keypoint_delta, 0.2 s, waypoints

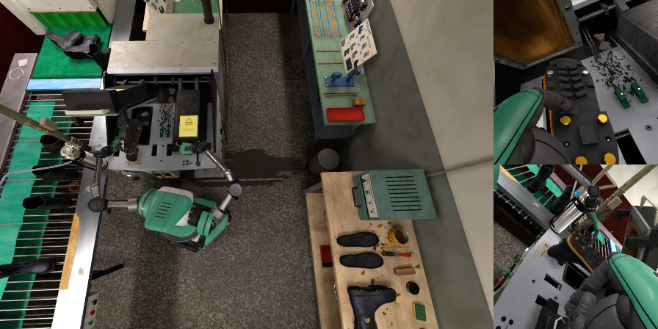R -396 1253 429, -23 96 14, -97 -23 1, 0, tips 21 44 80, 18 48 125, 7 44 74, -10 40 66, -22 38 60. L -897 1406 538, 30 95 9, 12 6 -99, 83, tips 13 3 125, 23 -95 126, 7 -96 126, -10 -43 56, -22 -42 51. Base. Camera 2448, 1 96 27, 100 -1 0

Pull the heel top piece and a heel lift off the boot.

R501500499500499500500499500t501501500i500500500m500500500r500500500l500500500 L465495495520492522522491491t504443493i498529499m500526495r500501500l500500500 B500500500
